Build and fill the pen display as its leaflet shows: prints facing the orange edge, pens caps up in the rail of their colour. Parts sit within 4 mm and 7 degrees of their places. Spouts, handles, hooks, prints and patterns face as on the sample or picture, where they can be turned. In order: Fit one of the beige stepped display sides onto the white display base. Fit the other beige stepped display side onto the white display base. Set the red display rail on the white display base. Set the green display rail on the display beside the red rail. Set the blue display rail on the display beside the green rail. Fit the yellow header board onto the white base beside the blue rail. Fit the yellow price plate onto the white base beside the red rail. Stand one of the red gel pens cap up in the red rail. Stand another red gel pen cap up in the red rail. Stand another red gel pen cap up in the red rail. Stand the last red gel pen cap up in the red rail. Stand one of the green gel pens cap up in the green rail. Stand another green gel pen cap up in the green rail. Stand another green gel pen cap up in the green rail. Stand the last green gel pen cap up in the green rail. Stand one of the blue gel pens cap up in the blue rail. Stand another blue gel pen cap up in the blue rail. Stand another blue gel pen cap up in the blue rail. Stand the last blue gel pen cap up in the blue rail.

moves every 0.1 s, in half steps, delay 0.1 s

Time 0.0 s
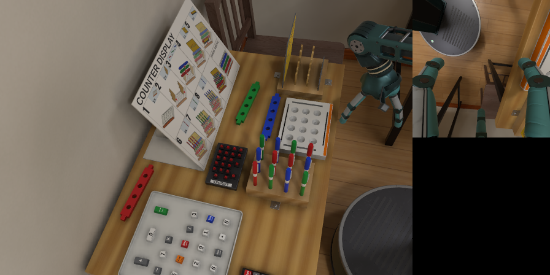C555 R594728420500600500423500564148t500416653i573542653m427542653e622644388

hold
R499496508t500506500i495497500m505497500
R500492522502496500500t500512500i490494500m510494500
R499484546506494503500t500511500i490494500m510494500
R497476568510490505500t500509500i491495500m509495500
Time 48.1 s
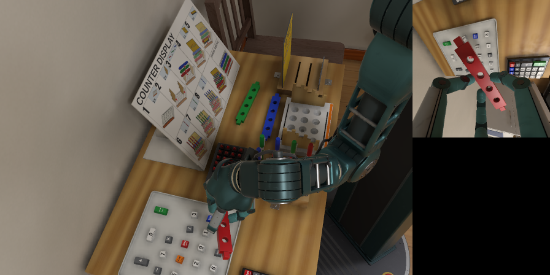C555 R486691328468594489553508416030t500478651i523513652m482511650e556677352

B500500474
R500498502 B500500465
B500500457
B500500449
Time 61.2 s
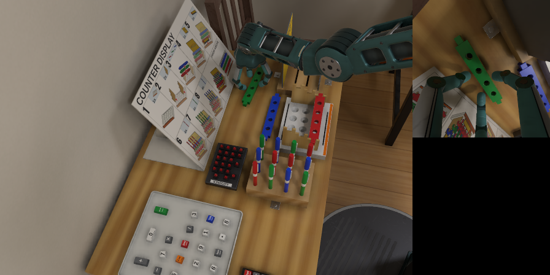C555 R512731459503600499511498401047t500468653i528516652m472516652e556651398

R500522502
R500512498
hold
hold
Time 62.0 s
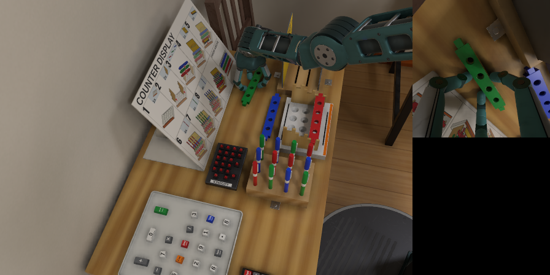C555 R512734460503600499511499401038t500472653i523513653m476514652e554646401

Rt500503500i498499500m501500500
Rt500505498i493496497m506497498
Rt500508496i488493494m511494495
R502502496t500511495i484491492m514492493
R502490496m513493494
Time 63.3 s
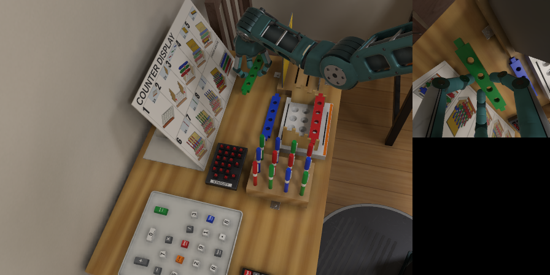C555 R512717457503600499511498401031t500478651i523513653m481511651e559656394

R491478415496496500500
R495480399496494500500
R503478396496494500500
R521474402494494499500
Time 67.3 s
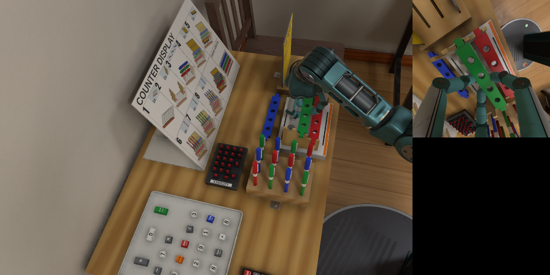C555 R545716415506600498523497403029t500479650i524514653m483510650e594677359

R500510498
hold
hold
hold
hold
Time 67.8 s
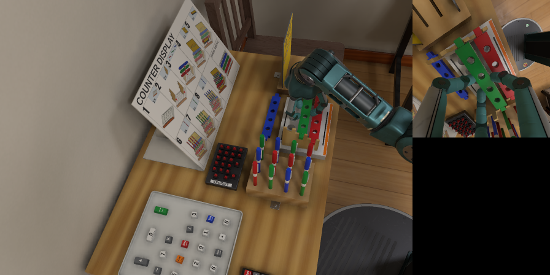C555 R545717415506600498523497403029t500479650i524514652m483510650e595677359

Rt500504499i485492494m506496497
Rt500498500i493496497m500500499
Rt500491502i501500499m492504502
R500504498t500489502i504502500m490506503
R500490498t500490502m490506503
R498474500t500496501i503502501
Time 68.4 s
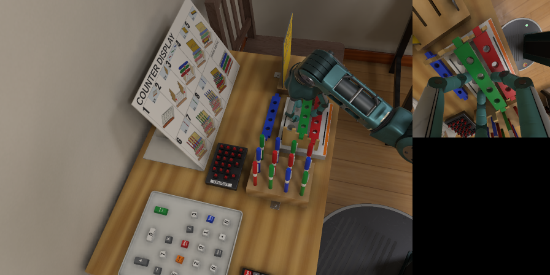C555 R545717414506600498523496403042t500470652i526515652m475514652e595677359

R496462502i501501500m498501500
R492460503
R476476514
R457498524
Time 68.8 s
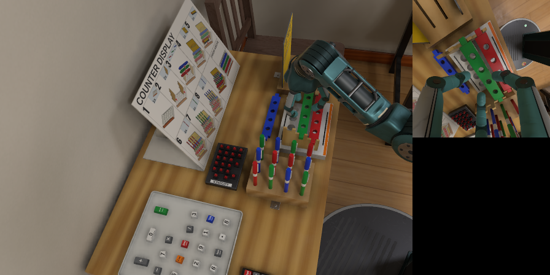C555 R543710415506600498523497403048t500468653i528516652m472516652e593677360

R438516536502502502500
R425524542502502504500
R425526540502502504500
R436526535
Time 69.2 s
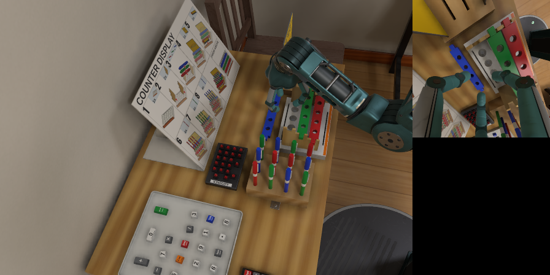C555 R529714423505600498522497402048t500468653i528516652m472516652e581674369

R459532522502502502500
R481540510
R496540502
R500534500
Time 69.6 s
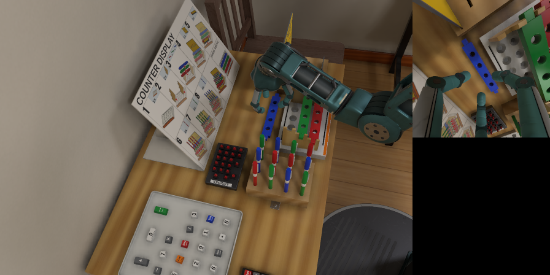C555 R523721427504600499521498402048t500468653i528516652m472516652e577672371

R502522500
hold
hold
hold
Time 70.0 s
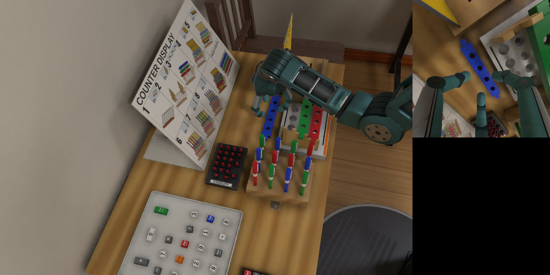C555 R523724427504600499521498402048t500468653i528516652m472516652e578673371

R490508503
R477518506
R471524509
R475528509
R483526506
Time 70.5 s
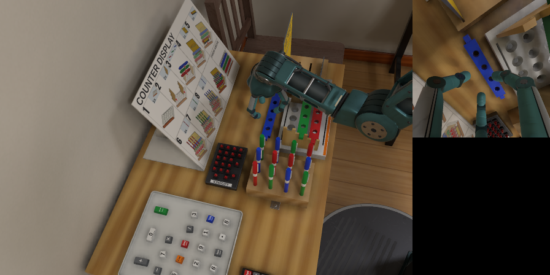C555 R520727428504600499521498402048t500468653i528516652m472516652e575671373

R492520501
R492510501500500502500
R485504504
R483502506
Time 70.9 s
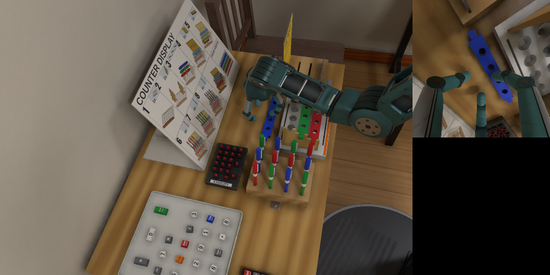C555 R517731429504600499521498402048t500468653i528516652m472516652e572670374

R485500504
R500494500
R515488494i499499501
R527488491
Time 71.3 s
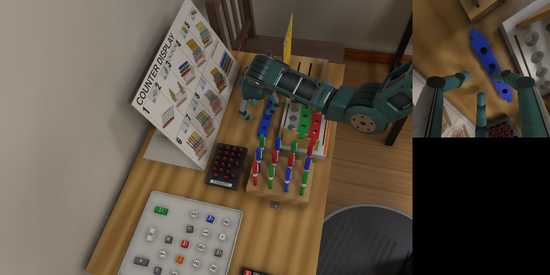C555 R514731429503600499521498402048t500468653i528516652m472516652e571669375

R529492491
R521498494
R508500499
hold
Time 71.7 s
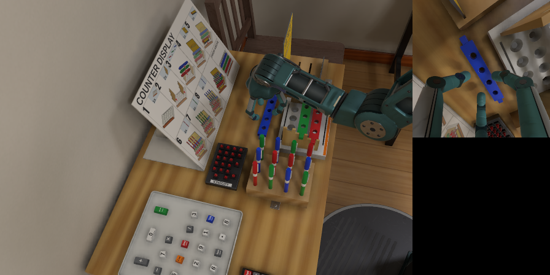C555 R520729428503600499521498402047t500468653i527516653m472516652e575672373

hold
R504508500500502500500
R508518499500504500500
R506526499
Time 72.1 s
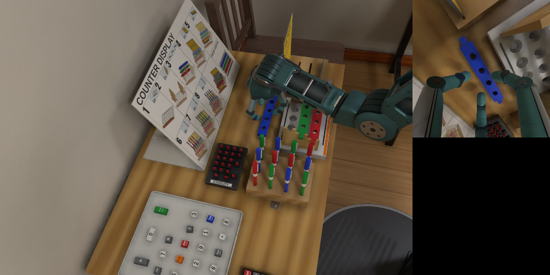C555 R520730428503600499520498402047t500468653i527516653m472516652e576672372

R502524500
R498514500
R500506500
Ri501500499
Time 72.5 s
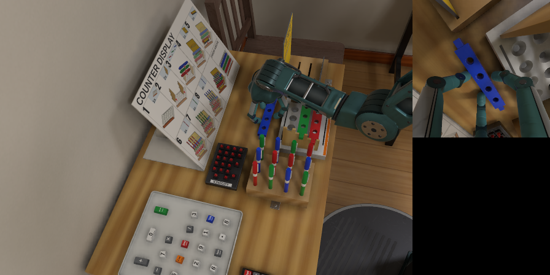C555 R521734428503600499519498402047t500468653i527516653m472516652e576672372

hold
Rt500503500i497498500m502499501
R500504498t500505500m507496500
R500502498t500505500i496498500m508495500
R502502500500500498500t500505500i496497500m505497500
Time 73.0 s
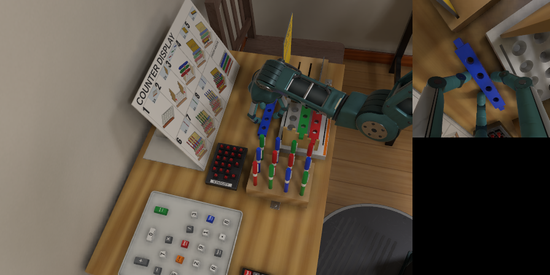C555 R520734428503600499519499402042t500471653i525514653m474515653e576672372

Rt500505500i499500500m504498500
Rt500502499i496498499m503498499
R500502500t500506497i491495496m509495496
R500490500t500509496i486492494m513492494
R500474500t500509496i486492493m513493494
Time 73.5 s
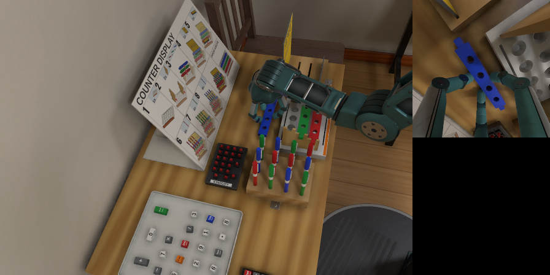C555 R521734428503600499519499402034t500475652i523514653m479512652e576672372

R500456500
R500446498
R500438500
R500432498
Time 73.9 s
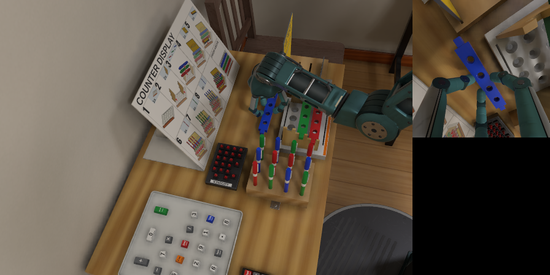C555 R521726428503600499519499402030t500479650i524514652m482510651e576672372

R511422493498500500500
R526416483496498500500
R550428467492496497500
R565448457488494497500
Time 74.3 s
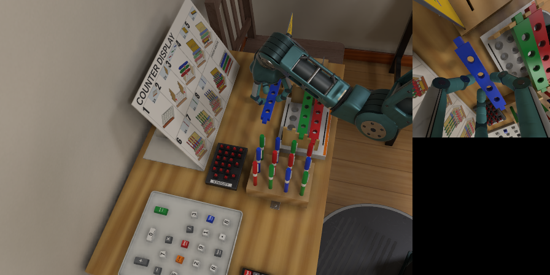C555 R523710426503600498520498402029t500479650i524514652m482510651e576672372

R563468456488494499500
R550482465492496499500
R530504479494498497500
R513520489
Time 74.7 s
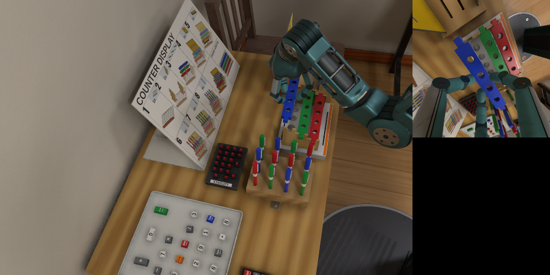C555 R535702417504600492523492403029t500479650i524514652m482510651e582674369

R502518498
R500508500
hold
hold
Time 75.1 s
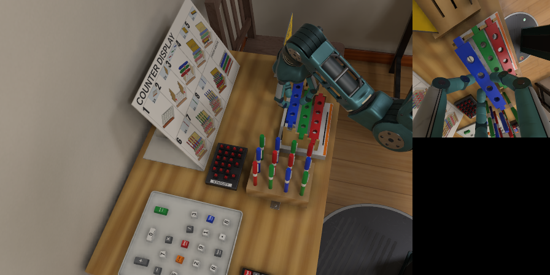C555 R537705416505599491523490403029t500479650i524514652m482510651e584675367

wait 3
R500504502
R500508502
R500510500
R500512500
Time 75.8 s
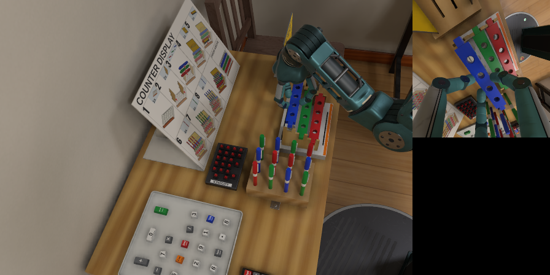C555 R536706416505599491523490403029t500479650i524514652m482510651e585675367

R500512500
R500512502
R501508506
R505504511
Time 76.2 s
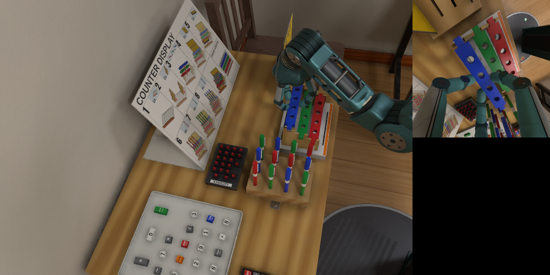C555 R536709416505599491523490403029t500479650i524514652m482510651e585675367

R503504508506500499500
R502506504510500497500
R500508500512500497500
R500508498512500497500
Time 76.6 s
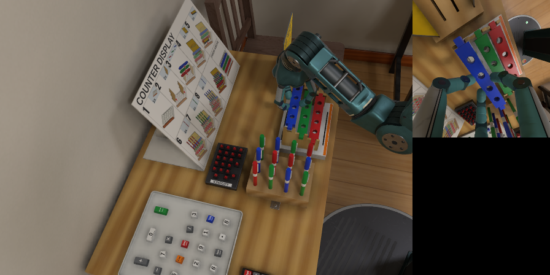C555 R537710418506600496523495403029t500480650i524514652m483510650e586676365

R499506494
R497506490500500500500
R497508492
R499512494
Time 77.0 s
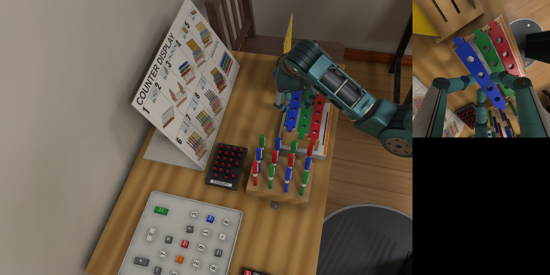C555 R537711417507600499523498403029t500480650i524514652m483510650e587676364

R500516496498500500500
R500516498
hold
hold
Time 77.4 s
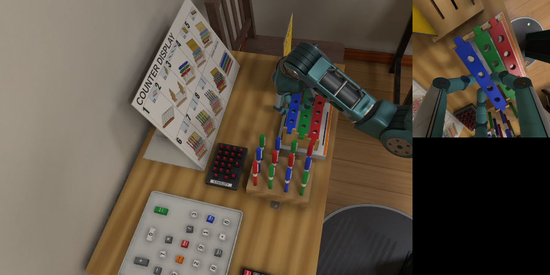C555 R536713417507600498523497403028t500480650i524514652m483510650e587676364

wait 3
Rt500503499i487492495m506496497
R500504498t500497501i493496498m499500500
Rt500491502i501500500m492505502
R500502498t500489502i503502500m490506502
R500494498t500490502i503502500m489506502
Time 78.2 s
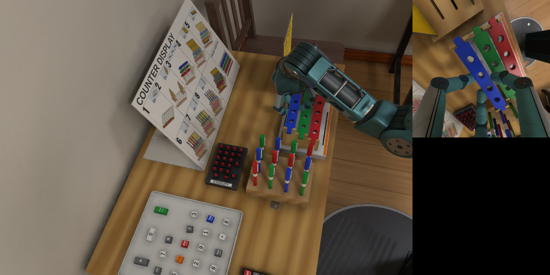C555 R537713416507600498523497403035t500474651i525514652m480512651e587676364

R500480500t500495501
R500460500t500499501m498501501
R500446502
R500436502
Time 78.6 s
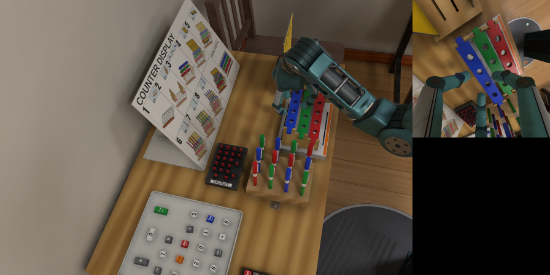C555 R537708416507600498523497403048t500468653i528516652m472516653e587676364

R500436500
R500448500
R498464500
R500482500
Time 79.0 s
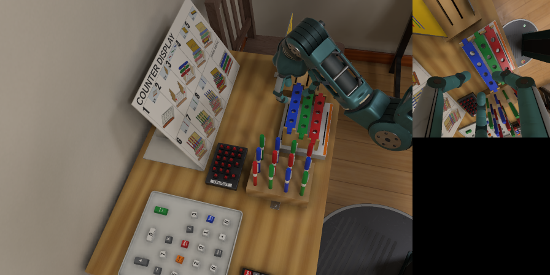C555 R537696416507600498523497403047t500468653i528516652m472516653e582674368

hold
hold
hold
B496500500
B483500500
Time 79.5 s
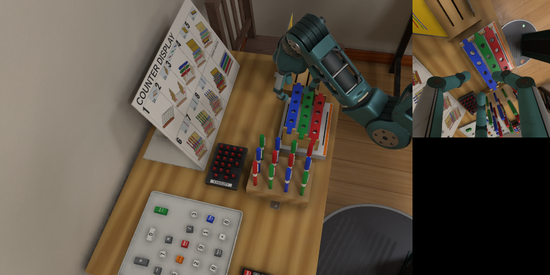C555 R537695416507600498523497403047t500468653i528516652m472516653e581674368

B467500500
B454500500
B450500500
B454500500
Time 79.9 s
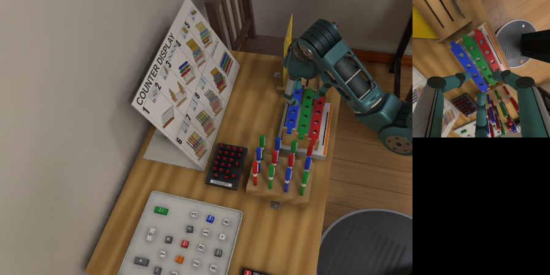C555 R548695408507600498523496403047t500468653i528516652m472516653e594674359

B467500500
B485500500
hold
hold
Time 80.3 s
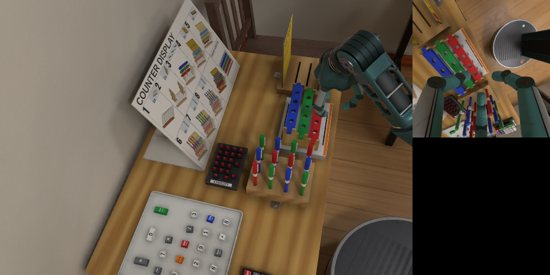C555 R558694401506600499523497403047t500468653i528516652m472516653e602674353

hold
hold
hold
hold
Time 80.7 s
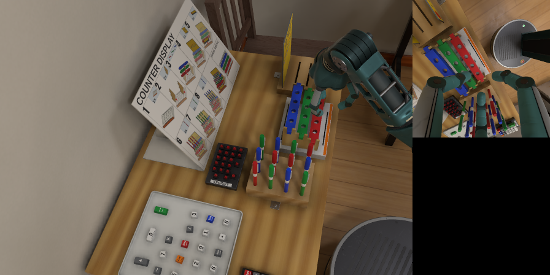C555 R557695402507600498523496403047t500468653i528516652m472516653e601674354

hold
hold
R494496515
R493490531
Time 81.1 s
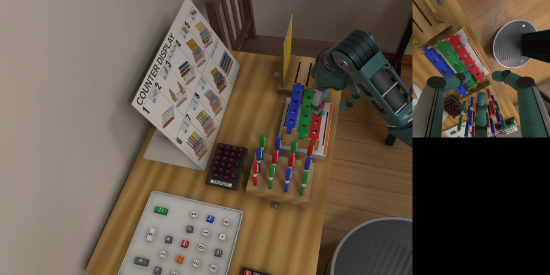C555 R557695402507600498523497403047t500468653i528516652m472516653e601674354

R484482557
R477478580
R470474595
R469472601500500498500
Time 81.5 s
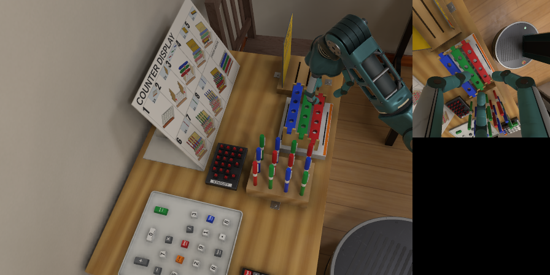C555 R554692412507600498523496403047t500468653i528516652m472516653e596671361

R471470602
R471470602
R471472600
R471472602500502500500
